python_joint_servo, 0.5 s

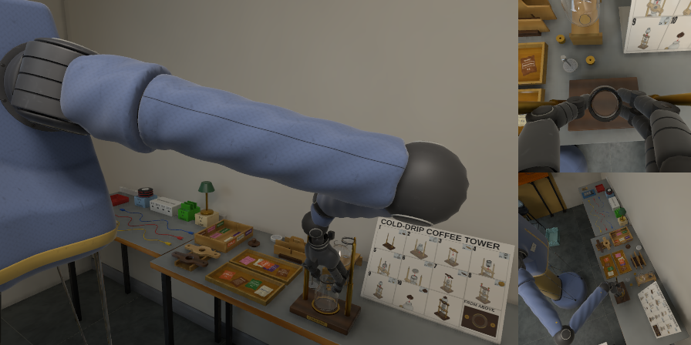R joints 70 58 -100 108 -44 -33 -148, 757 -336 124, 44 6 -90, 9 -100 -2, 39, tips 0 -32 176, 15 29 177, -15 31 178. Torso joints 901. Base. Camera -112 -856 735, 70 67 -25, 70 -71 2
arm.servo_j([1.229, 1.014, -1.737, 1.892, -0.773, -0.581, -2.577])
arm.gripper.move(0.039)
arm.move_thumb(0.000, -0.032, 0.176)
arm.move_index(0.015, 0.029, 0.177)
arm.move_middle(-0.015, 0.031, 0.178)
torso.move(0.901)
base.move(0.000, 0.000, 0.000)

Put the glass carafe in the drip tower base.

arm.servo_j([1.221, 1.007, -1.739, 1.883, -0.768, -0.588, -2.577])
arm.gripper.move(0.024)
arm.move_thumb(0.000, -0.020, 0.173)
arm.move_index(0.015, 0.022, 0.176)
arm.move_middle(-0.015, 0.021, 0.176)
base.move(0.000, 0.000, -0.001)
